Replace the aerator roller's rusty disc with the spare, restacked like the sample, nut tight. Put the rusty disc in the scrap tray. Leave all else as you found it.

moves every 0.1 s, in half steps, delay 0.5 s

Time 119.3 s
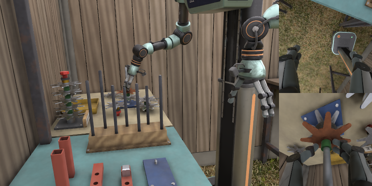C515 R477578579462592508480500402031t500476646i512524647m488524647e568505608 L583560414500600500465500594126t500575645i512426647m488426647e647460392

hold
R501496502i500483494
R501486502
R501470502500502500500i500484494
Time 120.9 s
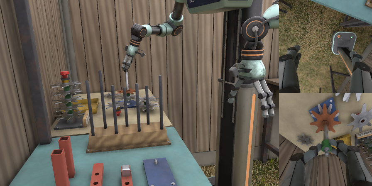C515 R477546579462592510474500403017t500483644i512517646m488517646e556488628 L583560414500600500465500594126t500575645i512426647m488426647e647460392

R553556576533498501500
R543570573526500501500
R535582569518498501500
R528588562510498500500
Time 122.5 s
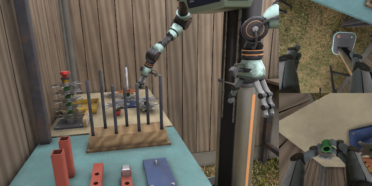C515 R498587617462591519478511403016t500484644i512517646m488517646e574482632 L583560415500600500465500594126t500575645i512426647m488426647e647460392

R501510502
R501504502
hold
hold
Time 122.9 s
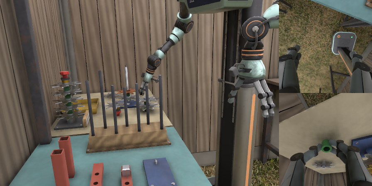C515 R499599618461592508480500402016t500484644i512517646m488517646e575488627 L583560414500600500465500594126t500575645i512426647m488426647e647460392

R500500500
hold
hold
hold
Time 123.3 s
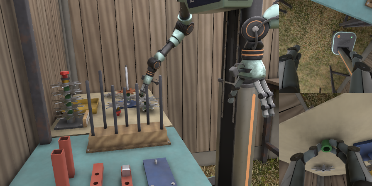C515 R499602618462592508480500402016t500484644i512517646m488517646e575490625 L583560414500600500465500594126t500575645i512426647m488426647e647460392

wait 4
Rt500513495i500488495m500490496
R501500502500498500500t500504499i500497499m500497499
Rt500499500i500501500m500501500
R501498502500500500500t500498500i500502500m500502500
R500486500t500497499i500504500m500503500
R499470498t500496499i500505500m500505500
R499458498t500486500i500514500m500514500
R499454496498498501500t500479501i500520501m500521501
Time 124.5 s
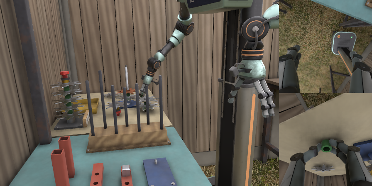C515 R499602618462592507481500402017t500483645i512517646m488517646e575490625 L583560414500600500465500594126t500575645i512426647m488426647e647460392

R498452487494494502500t500473501i500526500m500526500
R496448478491492504500t500472500i500528500m500528500
R495450469488492504500t500473500i500527500m500527500
R493454463488492504500t500482500i500519500
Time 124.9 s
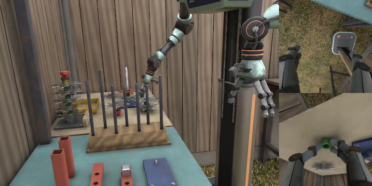C515 R499599618462592507481500402024t500479644i512521646m488520646e575488627 L583560414500600500465500594126t500575645i512426647m488426647e647460392

R489458458488490504500t500489500
R485462456491488504500i500504499
R481470454494490505500
R479476454495490504500
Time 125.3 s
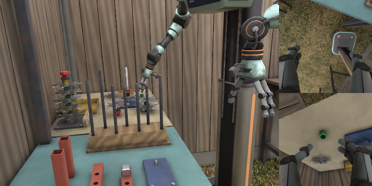C515 R499589615460592503484496401076t500453646i512546647m488546647e572477635 L583560414500600500465500594126t500575645i512426647m488426647e647460392

R474480450498490504500
R472486451501490504500
R471490450504492505500
R469494451507492502500
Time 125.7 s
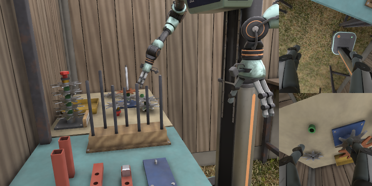C515 R496580606458591493491488401113t500434646i512564647m488564647e566469640 L583560414500600500465500594126t500575645i512426647m488426647e647460392

R466498450507492502500
R465502451507492502500
R465504459508494501500
R466506460508494501500
